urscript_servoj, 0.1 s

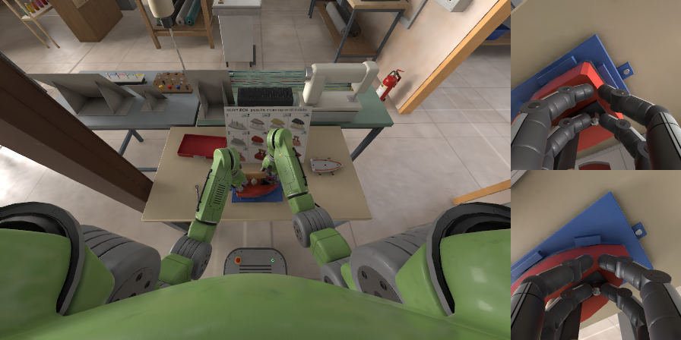R joints -15 -5 47 62 133 138 -94, 472 -72 90, -10 6 -99, -54 -84 0, 3, tips 18 -9 146, 18 10 146, -18 12 147, -18 -12 146. L joints -17 -19 42 86 135 129 28, 437 83 89, 10 -6 -99, 54 84 0, 3, tips 18 9 146, 18 -10 146, -18 -13 146, -18 11 147. Torso joints 836. Base. Head 0 60. Camera 99 0 816, 50 0 -87, 0 -100 0
servoj([-0.2599, -0.0892, 0.8198, 1.0760, 2.3144, 2.4081, -1.6327]) # right
rq_move(249) # right
set_thumb([0.018, -0.009, 0.146]) # right
set_index([0.018, 0.010, 0.146]) # right
set_middle([-0.018, 0.012, 0.147]) # right
set_ring([-0.018, -0.012, 0.146]) # right
servoj([-0.2952, -0.3301, 0.7377, 1.4980, 2.3608, 2.2499, 0.4946]) # left
rq_move(248) # left
set_thumb([0.018, 0.009, 0.146]) # left
set_index([0.018, -0.010, 0.146]) # left
set_middle([-0.018, -0.013, 0.146]) # left
set_ring([-0.018, 0.011, 0.147]) # left
set_torso([0.836])
set_base([0.000, 0.000, 0.0000])
set_head([0.0007, 1.0494])

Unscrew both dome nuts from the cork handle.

servoj([-0.2513, -0.0976, 0.8071, 1.1111, 2.3173, 2.4167, -1.5221]) # right
rq_move(226) # right
set_thumb([0.018, -0.015, 0.147]) # right
set_index([0.018, 0.015, 0.147]) # right
set_middle([-0.018, 0.016, 0.147]) # right
set_ring([-0.018, -0.016, 0.147]) # right
servoj([-0.2814, -0.3311, 0.7559, 1.4767, 2.3753, 2.2513, 0.3621]) # left
rq_move(220) # left
set_thumb([0.018, 0.017, 0.147]) # left
set_index([0.018, -0.017, 0.147]) # left
set_middle([-0.018, -0.016, 0.147]) # left
set_ring([-0.018, 0.016, 0.147]) # left
set_base([0.000, 0.000, -0.0001])
set_head([0.0011, 1.0471])
